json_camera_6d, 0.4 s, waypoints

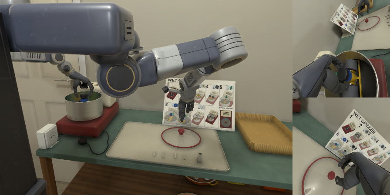R 184 102 984, -2 95 32, 17 -32 93, 30, tips 15 24 124, 24 69 125, 6 69 125, -10 40 66, -22 39 60. L -352 -17 1071, -2 94 33, -86 15 -49, 53, tips 15 -13 124, 23 -81 126, 7 -80 126, -10 -40 66, -21 -39 60. Base. Camera 542, 1 -95 -32
{"right": {"position": [0.184, 0.102, 0.984], "rotation": [-0.985, -0.071, 0.160, 0.174, -0.316, 0.933], "gripper": 0.030, "thumb": [0.015, 0.024, 0.124], "index": [0.024, 0.069, 0.125], "middle": [0.006, 0.069, 0.125], "ring": [-0.010, 0.040, 0.066], "little": [-0.022, 0.039, 0.060]}, "left": {"position": [-0.352, -0.017, 1.071], "rotation": [0.515, 0.292, -0.806, -0.857, 0.152, -0.493], "gripper": 0.053, "thumb": [0.015, -0.013, 0.124], "index": [0.023, -0.081, 0.126], "middle": [0.007, -0.080, 0.126], "ring": [-0.010, -0.040, 0.066], "little": [-0.021, -0.039, 0.060]}, "base": [0.000, 0.000, 0.000]}

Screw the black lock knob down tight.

{"right": {"position": [0.184, 0.102, 0.984], "rotation": [-0.985, -0.072, 0.160, 0.174, -0.316, 0.933], "gripper": 0.030, "thumb": [0.015, 0.024, 0.124], "index": [0.025, 0.070, 0.125], "middle": [0.006, 0.069, 0.125], "ring": [-0.010, 0.040, 0.066], "little": [-0.021, 0.040, 0.059]}, "left": {"position": [-0.352, -0.016, 1.071], "rotation": [0.866, 0.176, -0.469, -0.501, 0.273, -0.821], "gripper": 0.053, "thumb": [0.015, -0.013, 0.124], "index": [0.023, -0.081, 0.126], "middle": [0.007, -0.081, 0.126], "ring": [-0.010, -0.041, 0.066], "little": [-0.021, -0.039, 0.060]}, "base": [0.000, 0.000, 0.000]}
